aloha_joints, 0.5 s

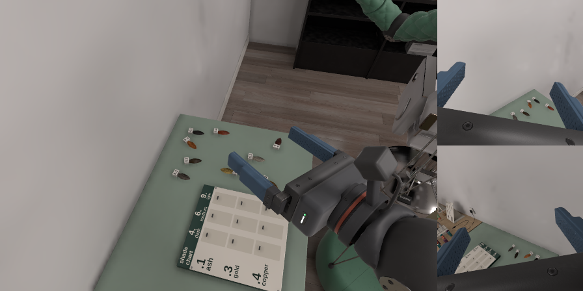R joints 24 53 6 113 -75 55 -22, 747 -418 582, 62 78 -9, 76 -63 -13, 110. L joints 12 55 20 130 -97 54 -15, 652 414 610, 80 -58 -12, -59 -78 -21, 110. Torso joints 820. Base. Camera 647 667 916, 19 -60 -78, -96 -29 -1
[0.207, 0.952, 0.357, 2.273, -1.693, 0.934, -0.266, 1.00, 0.415, 0.922, 0.107, 1.965, -1.311, 0.955, -0.385, 1.00, 0.820, 0.000, 0.000, 0.000]

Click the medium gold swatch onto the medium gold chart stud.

[0.209, 0.950, 0.348, 2.273, -1.688, 0.927, -0.272, 1.00, 0.416, 0.922, 0.107, 1.964, -1.310, 0.955, -0.385, 1.00, 0.820, 0.000, 0.000, 0.000]
